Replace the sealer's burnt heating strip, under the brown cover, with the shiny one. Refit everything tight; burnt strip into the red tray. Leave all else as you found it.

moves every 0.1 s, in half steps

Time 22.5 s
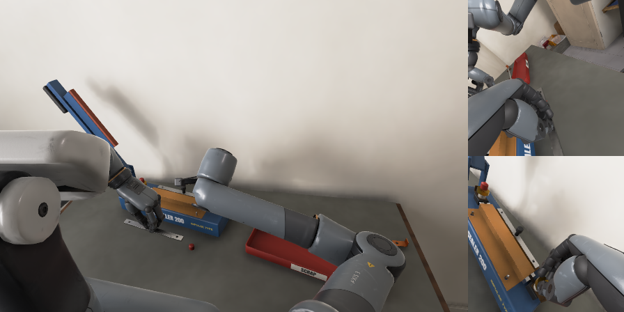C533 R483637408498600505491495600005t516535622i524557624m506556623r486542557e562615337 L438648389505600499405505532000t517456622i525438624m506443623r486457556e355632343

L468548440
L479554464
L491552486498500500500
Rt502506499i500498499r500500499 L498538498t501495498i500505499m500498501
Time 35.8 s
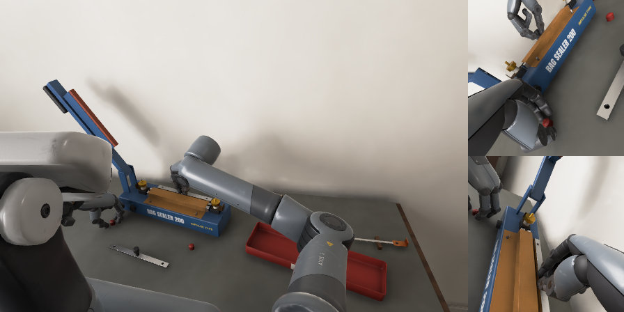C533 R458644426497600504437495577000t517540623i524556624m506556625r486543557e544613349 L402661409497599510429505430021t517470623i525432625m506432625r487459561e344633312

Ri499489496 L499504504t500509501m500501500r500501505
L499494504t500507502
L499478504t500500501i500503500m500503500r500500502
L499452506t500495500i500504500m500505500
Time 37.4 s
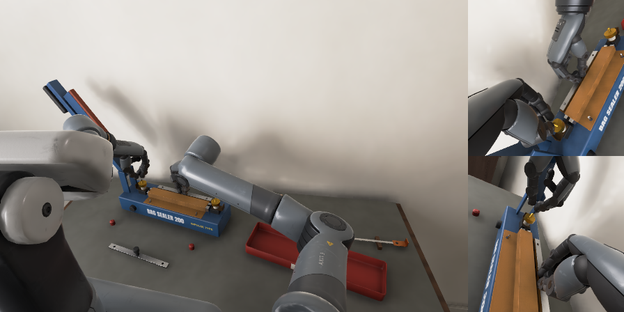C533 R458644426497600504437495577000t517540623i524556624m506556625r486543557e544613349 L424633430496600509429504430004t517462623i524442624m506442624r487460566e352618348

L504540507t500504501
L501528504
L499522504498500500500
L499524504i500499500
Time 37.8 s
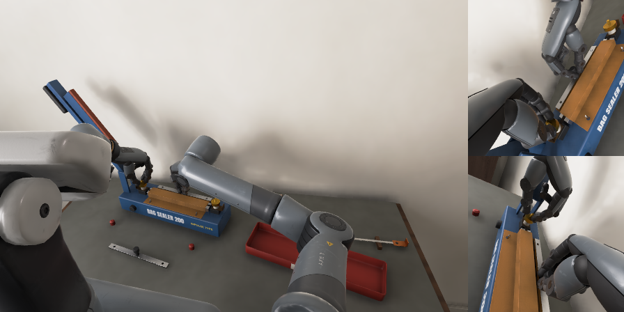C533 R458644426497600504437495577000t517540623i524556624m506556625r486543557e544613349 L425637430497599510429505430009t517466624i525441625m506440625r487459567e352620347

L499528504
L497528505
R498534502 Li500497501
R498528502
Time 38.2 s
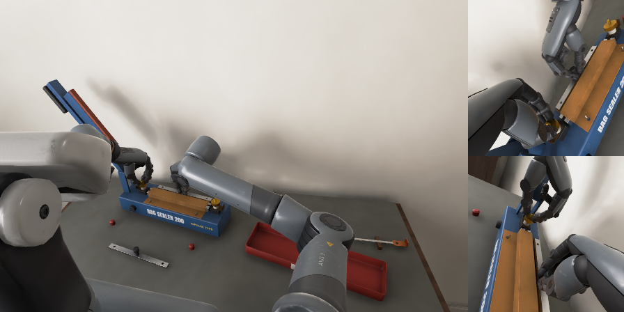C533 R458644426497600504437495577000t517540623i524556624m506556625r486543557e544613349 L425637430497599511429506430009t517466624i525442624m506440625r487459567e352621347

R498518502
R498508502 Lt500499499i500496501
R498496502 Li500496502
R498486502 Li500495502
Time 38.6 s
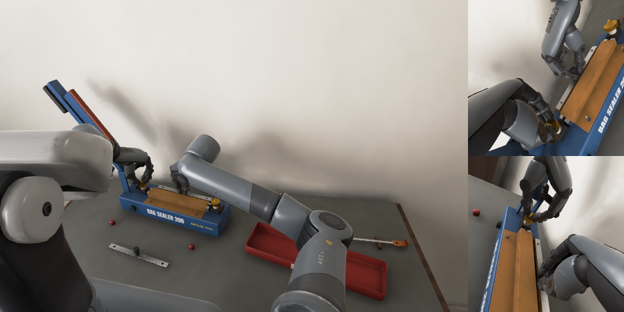C533 R458644426497600502437496578000t517540623i524556625m506556625r486543557e543613349 L425637431498599510429506430008t517467623i524443623m506441624r487459567e352621347

R498476500
R498466500 Lt500499500i501493503
R500480502t502518492i499491496m500489495 L494528501
Rt502515494i499493497m500491496 Li501493502
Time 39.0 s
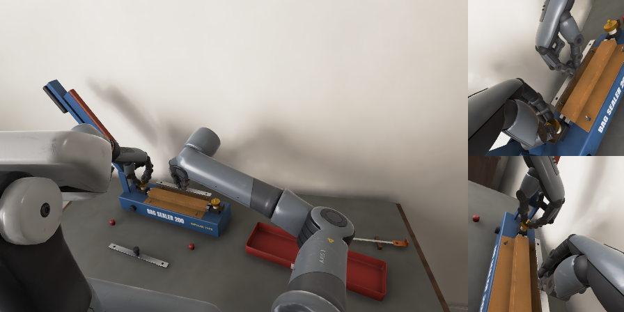C533 R458639425497600503437496577000t517540623i524556624m506556625r486543557e544611350 L425637430498599511429506430008t517465623i524443624m506440625r487459567e352621347

R499500506 Li501492502
Lt500501500
Li501491503
hold
Lt500501501i501491503
R497506507 Li501490503
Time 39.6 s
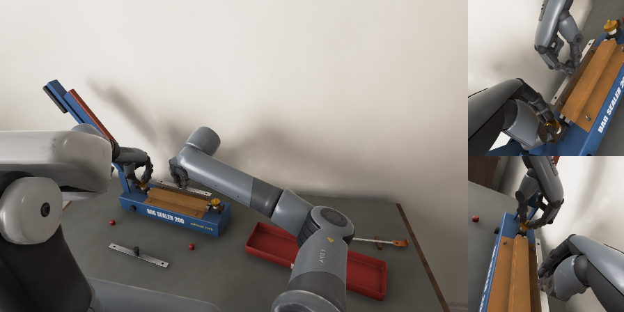C533 R458638425497600503437496577000t517540623i524556624m506556625r486543557e544611350 L425637430498599511429506430009t517466624i524442624m506440625r487459567e352621346

R498508509
R498506509 Li501489503
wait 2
Li501488503
Rt501514495m500492496
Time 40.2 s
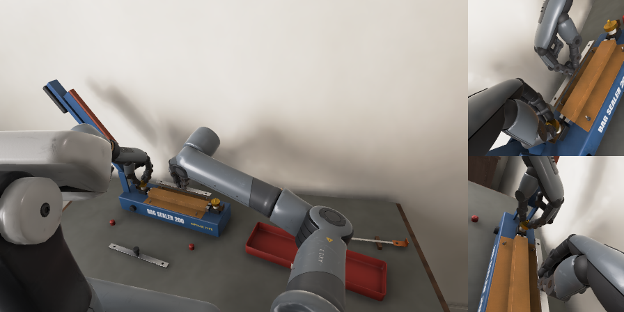C533 R458639426497600503437496577000t517540623i524557624m506555625r486543557e543611350 L425637430498599511429506430009t517466624i524442624m506440625r487459567e352621346

R499492504t501512496i500494498m500493497 Lt500500499
R500486508t501510496i500495498 Li501487503
R507504529t501510497m500494498
R513536550500500500500t500509497i500496499 Li501487503
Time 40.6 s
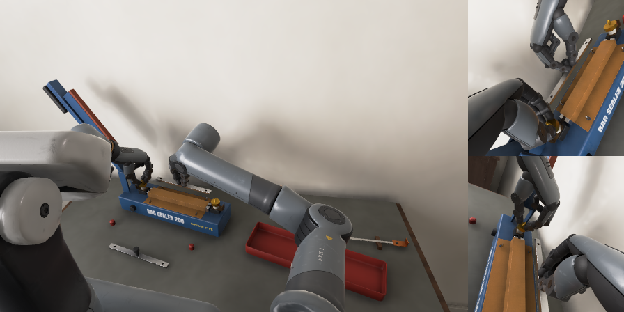C533 R458637428497600503437496577000t517540623i524557624m506555625r486543557e542610351 L425637430498599511429506430009t517466623i525441624m506440625r487459567e352621346

R517562566502500500500m500495498 Lt500500501i501487503
R518576570i500495499
R515578558t501511496m500494497
R509574539502500500500i500494498 Li501486503
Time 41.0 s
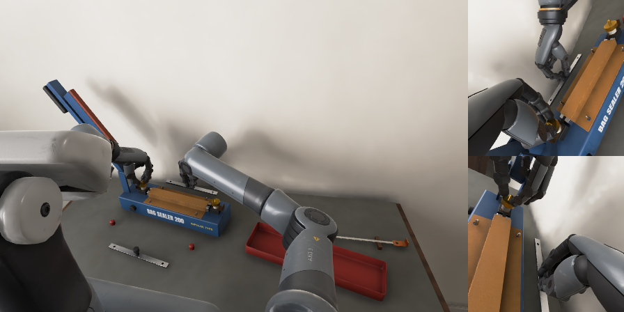C533 R462651440497600503437495577000t517539623i524557625m506555625r486543557e536613352 L425637430498599511429506430009t517466624i525441625m506440625r487459567e352621346

R504556520 Li501489503
R501536506 Li499506499
R498518502t500509497i500495498m500495497 Li499511498
Rt500507498i500496499m500496498 Lt500499499i499510497m500499502
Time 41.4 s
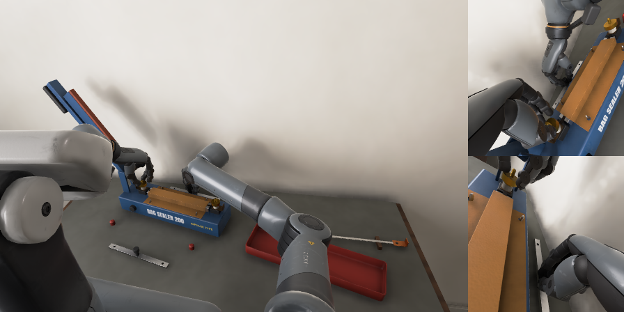C533 R462659442497600504437495577000t517540623i524557625m506555625r486543557e534617351 L425638431497599510429505430012t517466624i525435626m506441623r487459567e352621347

R499504504
Rt501507498
Rm500495498 Lt500503500i500498500m500494503
Lt500505500i501495500m500490503
Lt501506500i501494500m500489503
Li500496500m500488504
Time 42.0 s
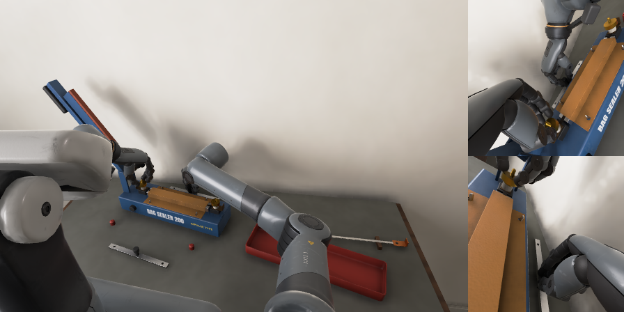C533 R462659442497600505437495577000t517539623i524557625m506555625r486543557e534617352 L425638431497599510429505430016t517471623i525436625m506440622r487459567e352621347

Lt500504500i500499500m500488505
Lt499500500m500487506
R499502504t500506498i500497498m500497498 Lt500499500i500501500m500486506
Rt500502500i500499500m500499500 Lt500498500m500485506
Rt500499500i500501500m500501500
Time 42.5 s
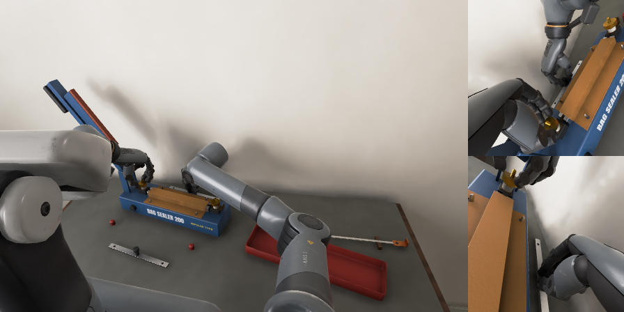C533 R462659442497600504437495577001t517539623i524558625m506556625r486543557e534617352 L424638431497599511429505430019t517472623i525435625m506438622r487459567e352621346

Rt500498500i500501500m500501500 Lm500484507
Rt500498500i500502500m500502500 Lm500484507
R500502502t500497500i500502500m500503500 Lm500484507
Rt500493500i501506500m500508500r500499502 Lm500483507
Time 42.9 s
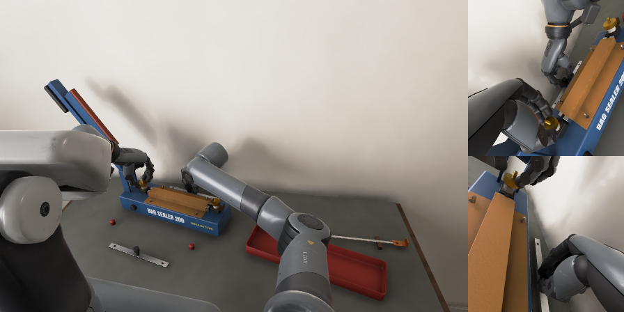C533 R462659442497600505437495577006t517537623i525561625m506558625r486543557e534617352 L424638431497599511429505430020t517472623i525435625m506437623r487459567e352621346

Rt499490500i501508499m500510499r500499505 Lm500483507
Rt499493500i501507499m500510499r500499505 Lm500483507
Ri500502500m500503500r500499505 Lm500482507
R499502506t500499500i500499500m500499500r500499505 L500524502
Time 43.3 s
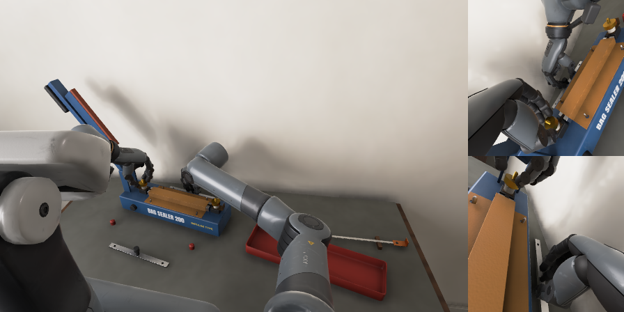C533 R462659442497600505437494577022t517529623i525567624m506567624r487541562e534617352 L424637430497599511429506430020t517472623i525435625m506436624r487459567e352621346

R499492506r500499504e503488503 L500516502
R501478504t500496500i500502500m500502500r500499503 L500506502496502501500t500503500i500497500m500478505
R501456504t500490500i501508500m500509500 L500500502498508502500t500505500i501495500m500476504
R500438500t500489500i501510500m500510500 L500486502503516503500i501494500m500500497
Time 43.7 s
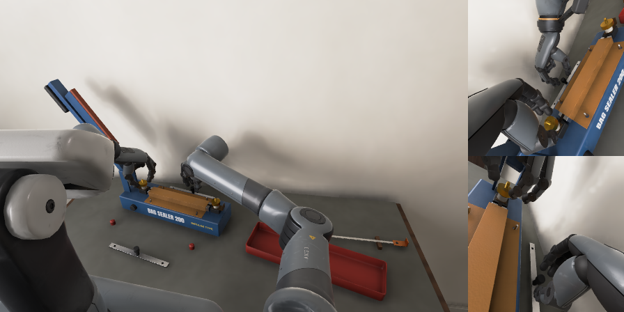C533 R462652443497600504437495577031t517523623i526571624m506571624r487540566e535614352 L424637431496599510426504433036t517475623i525431625m506414629r487459567e352620347

R496436491500502500500 L500482498505524503500m500511496
R495452485500506500500 L499490496507530505500i500499500m500514496
R495470485500516500500 L500496498507532505500
R494484483498528500500 L500496500507532505500
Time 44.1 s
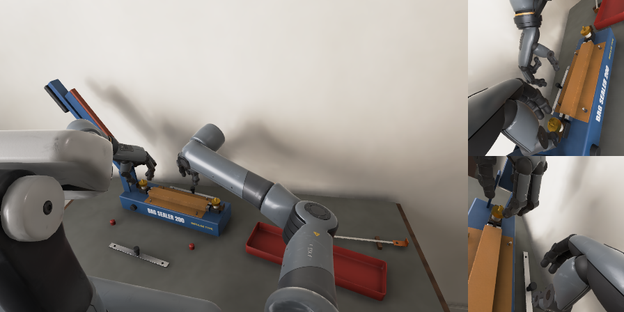C533 R461642440497600505444495582042t517518623i526576624m506576624r487540566e537610353 L424635431496599516413504451031t517477623i526429625m506428625r487459567e352619347

R493492477498534500500 L500496498507528505500
R490494476500536500500 L500496498507524503500
R490496474500536500500e500500500 L500498498504514501500
R490496472500536500500
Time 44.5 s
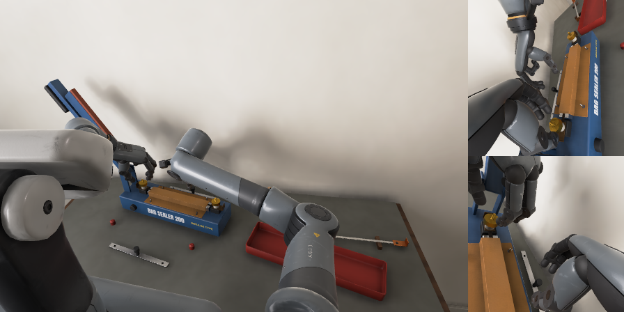C533 R460641435499600505468495595042t517517623i526576624m506576624r487540566e538611352 L424635431496598521407504464031t517477623i526429625m506429625r487459567e352619348

R490498472500536500500
R490498472498536500500
R490498472498534500500
R490496472500534498500
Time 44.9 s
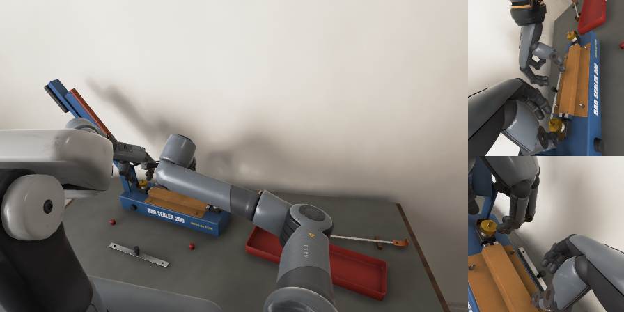C533 R458641429500600504494496600042t517517623i526576624m506576624r487540566e535612353 L424635431496598520407504464031t517477623i526429625m506429625r487459567e352619348

R490496472500536498500
R490496472500536500500
R490498472498534500500
R490498474498534498500
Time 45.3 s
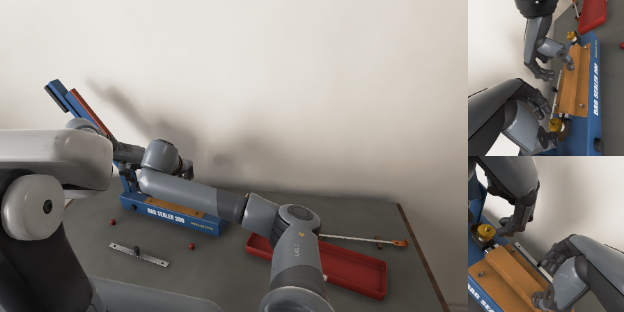C533 R456640422501600503520496598042t517517623i526576624m506576624r487540566e530613354 L424635431496598520407504464031t517477623i526429625m506429625r487459567e352619348

R491496477500532498500e471494507
R491498479500526500500
R497500486500514500500
hold
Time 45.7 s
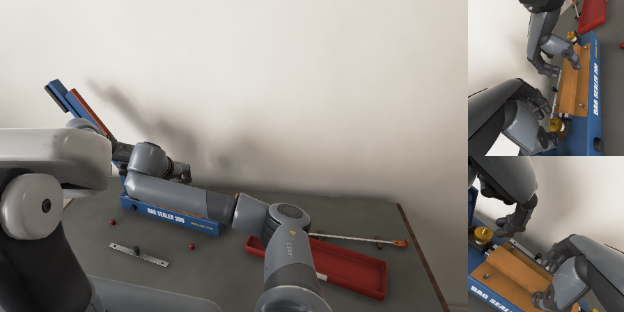C533 R454639419502600504536496593042t517517623i526576624m506576624r487540566e525613355 L424635431496598520407504464031t517477623i526429625m506429625r487459567e352618348

hold
hold
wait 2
R500498498 L502498498
R499496496 L501496496
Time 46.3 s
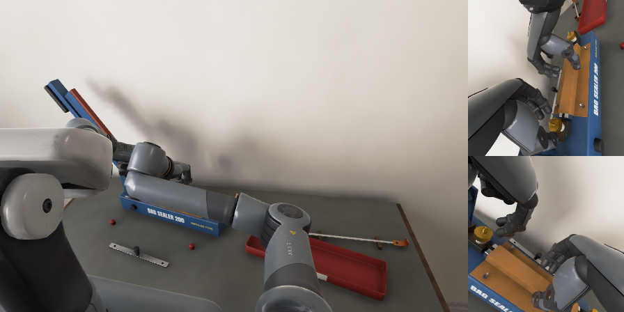C533 R454639419502600503535496594042t517517623i526576624m506576624r487540566e525613355 L424635430496598520407504464031t517477623i526429625m506429625r487459567e352618348

L499496494
R502498498 L499498496
hold
hold
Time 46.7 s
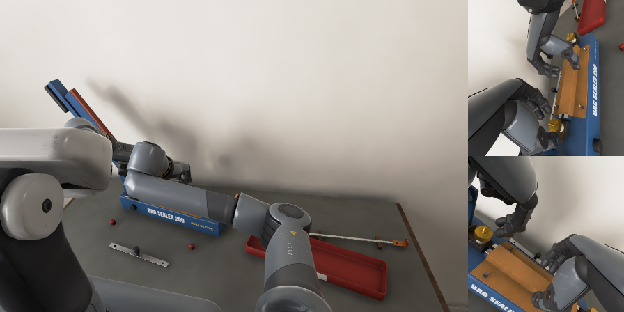C533 R455639418502600503535496594042t517517623i526576624m506576624r487540566e525613355 L424634430496598521407504464031t517477623i526429625m506429625r487459567e352618347

hold
R500514502498502502500 L500492500
R501526504498504502500 L500482500t500499500i500503500m500503500
R500530502 L500470500t500500501i500501500m500501499
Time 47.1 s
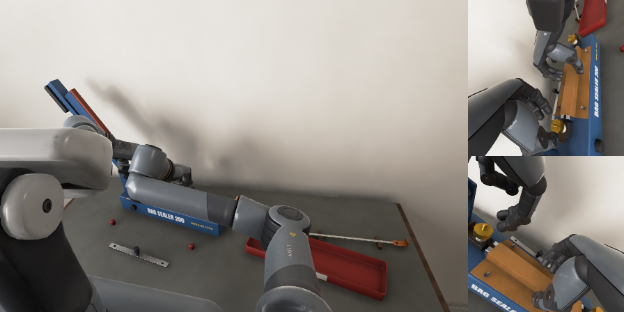C533 R455642419501600503537497593042t517517623i526576624m506576624r487540566e525614354 L424632430497598520407504464030t517476623i526431625m506430625r487459567e352618348

R500528500 L500464500t500495499i500503499m500504499r500500499
R500518500 L500474498t500498500i500501500m500502500r500501500
Lt500495499i500503500m500503500r500500499
Lt500500501i500500501m500500501r500500501
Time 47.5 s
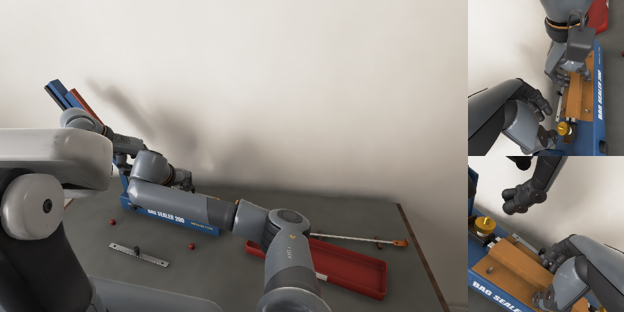C533 R455645419501600503537497593042t517517623i526576624m506576624r487540566e525616354 L424627430497598520407504464024t517473623i525433625m506433624r487460566e352616349

Rt500504500i500498500m500498500 Lt500496500i500501500m500502500r500499500
Rt500509500i499492500m500492500 Lt500501500i500499500m500499500r500500501
Rt500513500i499489500m500488500
Rt500511500i499489500m500489500 Lm500499500
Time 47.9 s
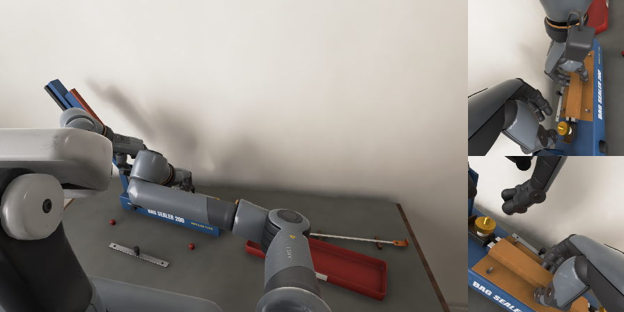C533 R455645419501600503537497593027t516526623i526569625m506569625r487540566e525616354 L424627430497598520407504464024t517473623i525432625m506433624r487460567e352616349

Rt501501500i500501500m500500499
Rt501505498i500500499m500499498r500500498
Rt502511496i500497498m500496497r500500497
hold
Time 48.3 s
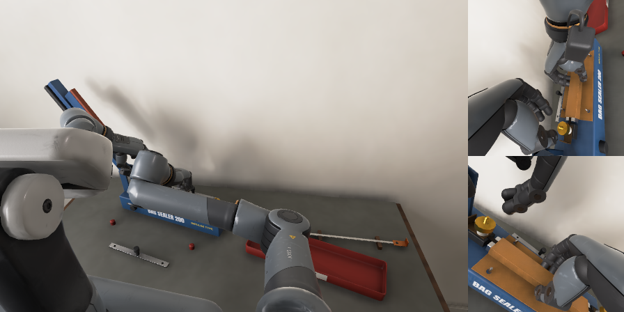C533 R455646419501600503537497593025t517528622i526569624m506569624r487540564e525616354 L424627430496598520407504464025t517473623i525432625m506432624r487460567e352616349

R500498500t501512497i499492499m500491498r500500497 L500498500
R502488500r500500497 L500492500
R502476500m500492498 L500486500
R500462498r500500497 L500488498
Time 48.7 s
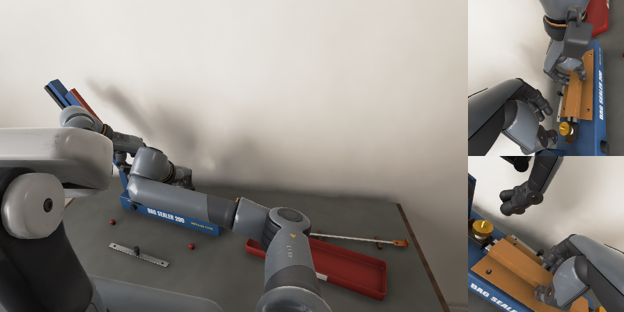C533 R455642419501600503537497593024t517527623i525568625m506568624r487540561e525615354 L424626430496598520407504464025t517473623i525432625m506432624r487460567e352615349

R495452495
R476456477e487478507
R457468454502500500500r500501498e482470510
R442482435e478456513
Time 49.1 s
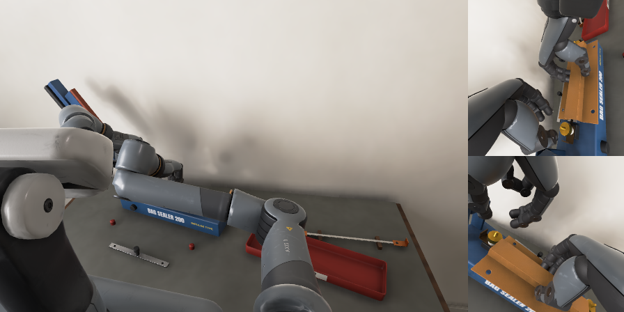C533 R449634412501600504537496593024t517527623i525568625m506568624r487541558e523610356 L424625430496598520407504464025t517473623i525432625m506432624r487460567e352615349

R434496427e478448511
R434516427502500500500r500501499e472442510
R442538435502500498500e471448507
R464566457e478460503
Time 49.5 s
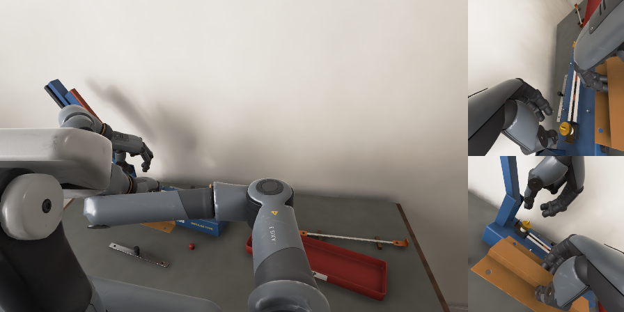C533 R436640397502600505537494593024t517527623i525568625m506568624r487542557e517599358 L424625429497598520407504464025t517473623i525432625m506432624r487460567e352615349

R483586479e486464503 Le500500500
R496588493e488476503
R502576500e494508499
R500552502e498516500
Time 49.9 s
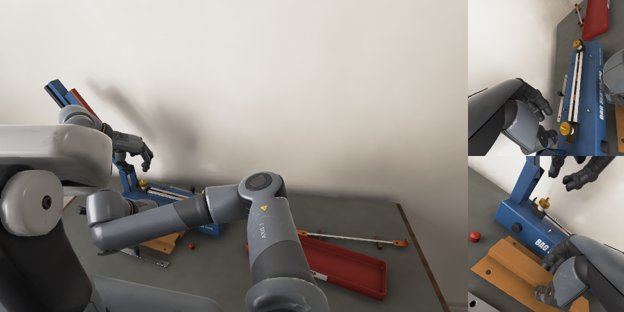C533 R435657396502600505537495593024t517527623i525568625m506568624r487542557e514595358 L424625430497598520407504464025t517473623i525432625m506432624r487460567e352615349

R500532498
R500512500
hold
hold
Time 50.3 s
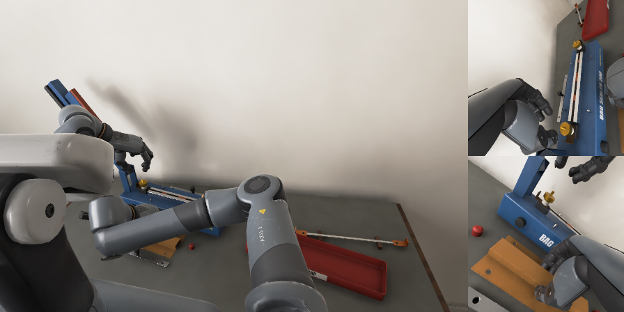C533 R435660396502600505537495593024t517527623i525568625m506568624r487542557e514597358 L424625430496598520407504464025t517473623i525432625m506432624r487460567e352616350

hold
Rt501509498i500495499m500495499r500501499
Rt500503500i500498500m500498500r500501500
Rt500499500i500501500m500501500r500499500
Rt500499500i500501500r500499501
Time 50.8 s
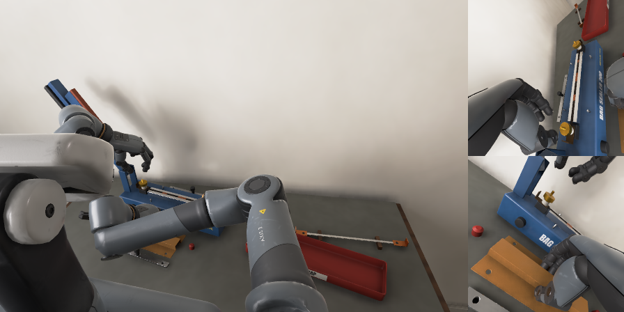C533 R435660396502600505537495593026t516526623i525569625m506569625r486543557e514597358 L424625430496598520407504464025t517473623i525432625m506432624r487460567e352616350

Rt500498500i500502500m500502500
Rt500498500i500503500m500502500
Rt500496500i500503500m500503500
Rt500496500
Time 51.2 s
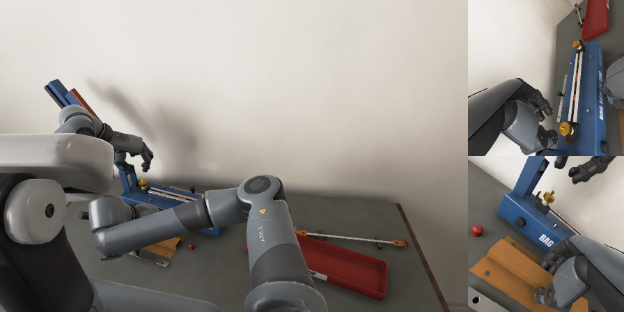C533 R435660396502600505537495593032t516524623i526572625m506572625r487542557e514597358 L424625430497598520407504464025t517473623i525432625m506432624r487460567e352616350

Rt500496500
hold
R500500500 Lt500504500i500497500m500497500
R500490500 L500508500
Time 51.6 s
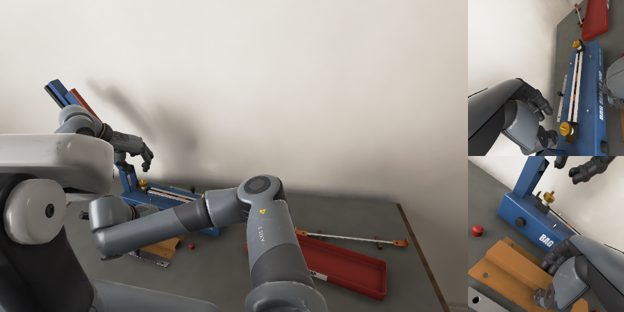C533 R435660396502600505537495593035t516521623i526573625m506573625r487542557e514597358 L424625430497598520407504464028t517475623i526431625m506431625r487460567e352616350

R500476500t501500501i500498500m500498500r500498509 L500516502
R500450500t501503500m500498499 L502530502
R502428500t501509499i500495499m500495498r500499505 L502538500
R502410500t500501500i500499500m500499500r500500503e506456499 L500532498
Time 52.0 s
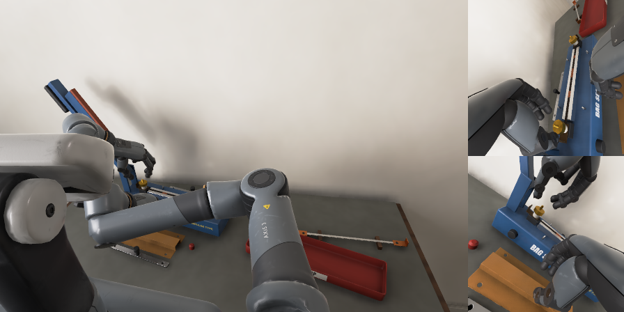C533 R435648396502600505537495593027t517526623i526569624m506569623r487540565e515593358 L424632430496598520407504464031t517477623i526429625m506430625r487460567e352618348

R506404501t500504500i500497500m500497500r500501500 L500522500
R532414507500504500500t500497501i500502500m500501501r500500502
R560434513500510500500i500501500e547454491
R584462518498516500500r500500501e565456487
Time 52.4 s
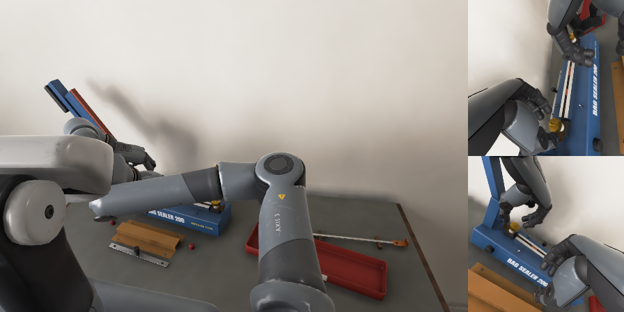C533 R444631398502600505541494591029t517524623i526570625m506570624r487540567e521583357 L424634430497598520407504464031t517477623i526429625m506430625r487460567e352619348

R597484521498518500500m500501500e570472484 L502500500
R601498522498518500500
R601502522498518500500
R601500522498518500500
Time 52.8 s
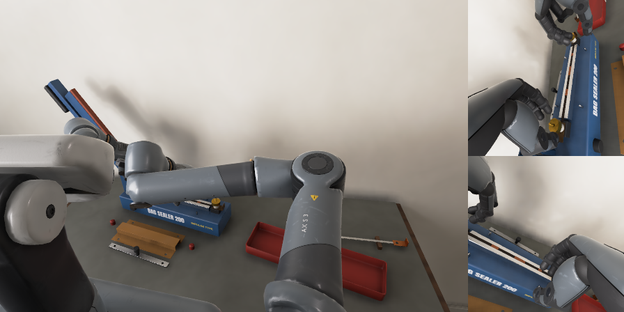C533 R465630403502600503553496585030t517523624i526570625m506570624r487540567e537580353 L424634430497598520407504464031t517477623i526429625m506430625r487460567e352619348

R599500521500516500500
R588504519500516500500e554500476
R575510516498514500500e542498478
R545516510
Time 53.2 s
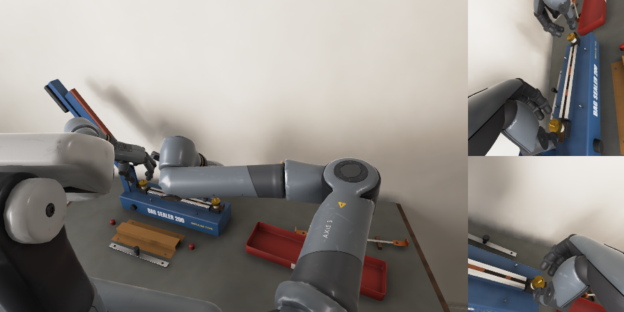C533 R483632407501600503562497578030t517523624i526570625m506570624r487540567e549581348 L424634430496598520407504464031t517477623i526429625m506430625r487460567e352619348

R517522504500502498500
R502514502
R500504500
hold
hold
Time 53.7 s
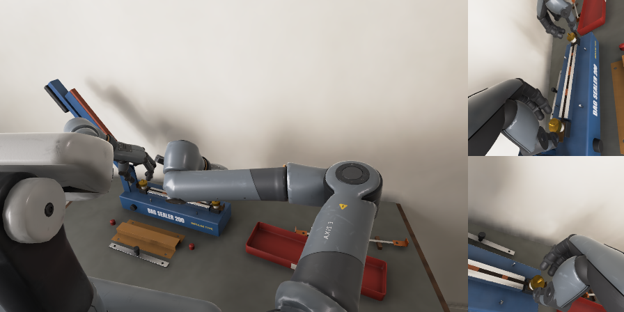C533 R484634407502600503562497578030t517523624i526570625m506570624r487540567e551582348 L424634430496598520407504464031t517477623i526429625m506430625r487460567e352619348

R500510500t500501500 L503510503498502502500t500498501i500502500m500501500
R500522502502500502500t500505499i500498499m500498499r500500499 L502522508t500495499i500503499m500503499r500500499
R500528502t500501500i500499500m500499500r500500499 L501528506t500499500i500501500m500501500r500500499
R500524500t500507499i500497500m500497500 L500528502t501493498i500504499m500504499
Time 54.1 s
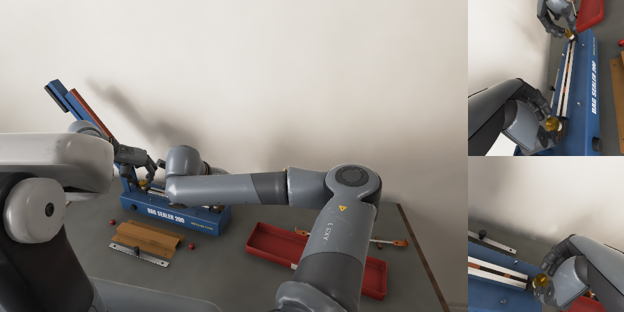C533 R484638408501600503562496578027t517526623i526569624m506569624r487540566e551584348 L424638431496598520407503465026t517474623i525432624m506431624r487460566e353620348

R500514498t500500501i500500501m500499501r500500501 L500516500t502482495i499509498m500509497r500500498
Rt500503500i499494500m500494500r500500501 Lt500498501i500503501m500504501r500500501
Rt500502500 Lt499504501i500498501m500498501
Rt500504500i499494500m500495500 Lt501488497i500506498m500506498r500500499
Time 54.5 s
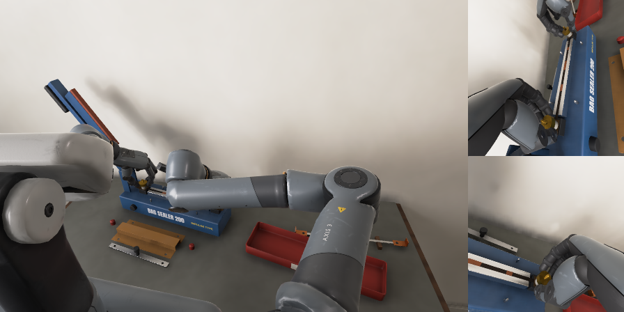C533 R484640408501600504562496578021t517529623i525566625m506566625r487540567e551585348 L424640431496598520407503465021t517472623i525433625m506434625r487460566e353621348

Ri500500499m500501500 Lt503470488i499515495m500514494r500500497
Rt501510497i500494498m500495498r500500499 Lt505459480i498522492m500521490
Rt503526490i499486495m500487494r500500497 Lt505462481m500519491r500500497
Rt505538481i498478492m500479490 Lm500519491r500500497
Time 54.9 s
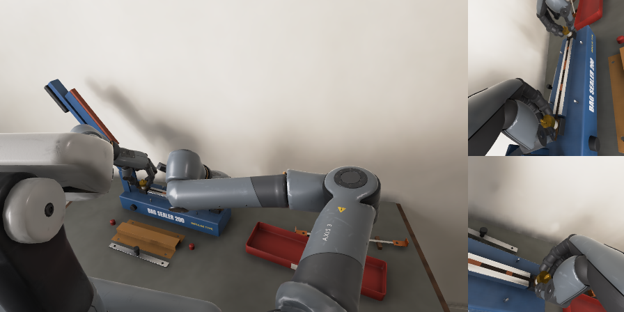C533 R484640408501600503562496578017t517531623i525565624m506564624r487540566e551585348 L424640431496598520407503465016t515468622i525435624m506436623r487460563e353621348

Rt505538480i498478491m500479490r500500497 Lt506468486i499518494m500516493
R500498500500494500500t505538480i498477491r500500497 L502498498500494500500t506474489i499515495m500513495r500500497
R502498500500464500500r500500497 L502500500500464502500
R502500500500430500500r500500497e557496461 L504500499500430502500r500499497
